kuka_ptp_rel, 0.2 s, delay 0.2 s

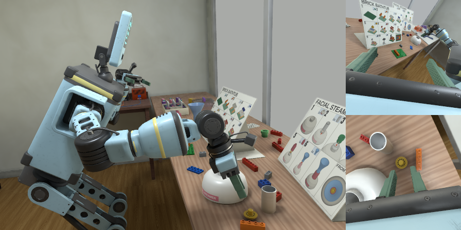R joints 94 79 -50 80 -103 78 14, 541 -638 92, 37 -11 -92, -28 -96 0, 31. L joints 32 51 61 140 -54 80 6, 313 309 307, 53 -82 -22, -78 -57 24, 110. Torso joints 306. Base. Camera 284 -1262 478, 13 96 -24, 99 -15 -7

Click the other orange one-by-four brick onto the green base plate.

R: PTP_REL {A1 -0.66, A2 -1.49, A3 -0.21, A4 -3.98, A5 -0.69, A6 -1.54, A7 0.12}
